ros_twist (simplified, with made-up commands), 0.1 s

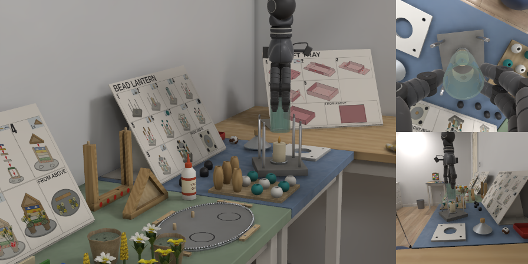R 516 -617 199, 0 0 -100, 12 99 0, 49, tips 0 -36 176, 15 36 178, -15 36 178. Base. Camera 729 1198 538, 1 -97 -23, -100 -1 -2

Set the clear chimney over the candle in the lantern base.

twist: {linear: {x: 0.004, y: 0.004, z: -0.115}, angular: {x: 0.00, y: 0.00, z: 0.00}}
gripper: {position: 0.034}
thumb: {thumb_x: 0.000, thumb_y: 0.000, thumb_z: 0.000}
index: {index_x: 0.000, index_y: 0.000, index_z: 0.000}
middle: {middle_x: 0.000, middle_y: 0.000, middle_z: 0.000}
cmd_vel: {linear: {x: 0.000, y: 0.000}, angular: {z: 0.00}}
